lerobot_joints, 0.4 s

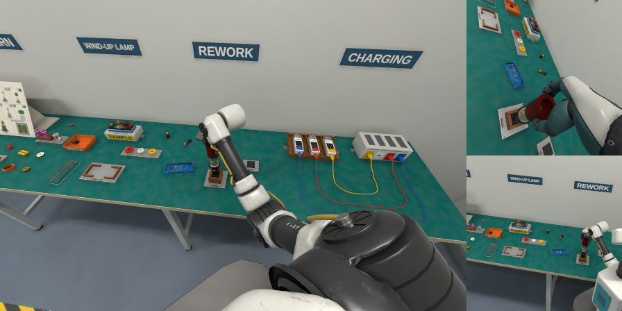R joints 26 10 99 13 -88 -3, 551 -275 216, 0 0 -100, 99 10 0, 43, tips 15 17 124, 24 76 125, 6 75 125, -10 42 56, -22 42 51. Torso joints 457. Base. Head -34 47. Camera 58 -47 758, 56 -37 -74, -55 -83 0
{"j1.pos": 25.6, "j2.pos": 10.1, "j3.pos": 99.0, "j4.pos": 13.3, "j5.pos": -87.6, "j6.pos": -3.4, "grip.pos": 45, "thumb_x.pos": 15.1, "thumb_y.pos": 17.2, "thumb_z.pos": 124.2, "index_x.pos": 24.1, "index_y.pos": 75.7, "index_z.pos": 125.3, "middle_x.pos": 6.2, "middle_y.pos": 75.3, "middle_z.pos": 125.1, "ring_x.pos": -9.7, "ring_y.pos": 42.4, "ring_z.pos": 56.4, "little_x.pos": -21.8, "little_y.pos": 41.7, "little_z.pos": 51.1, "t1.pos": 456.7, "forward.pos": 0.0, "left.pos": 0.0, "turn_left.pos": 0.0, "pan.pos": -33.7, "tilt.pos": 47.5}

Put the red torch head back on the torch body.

{"j1.pos": 25.1, "j2.pos": 10.2, "j3.pos": 98.2, "j4.pos": 13.3, "j5.pos": -86.5, "j6.pos": -3.6, "grip.pos": 30, "thumb_x.pos": 16.3, "thumb_y.pos": 39.1, "thumb_z.pos": 119.3, "index_x.pos": 22.7, "index_y.pos": 64.2, "index_z.pos": 123.5, "middle_x.pos": 5.9, "middle_y.pos": 63.7, "middle_z.pos": 122.0, "ring_x.pos": -10.7, "ring_y.pos": 43.4, "ring_z.pos": 55.4, "little_x.pos": -21.4, "little_y.pos": 41.7, "little_z.pos": 51.0, "t1.pos": 456.7, "forward.pos": 0.0, "left.pos": -0.2, "turn_left.pos": 0.0, "pan.pos": -33.6, "tilt.pos": 47.5}
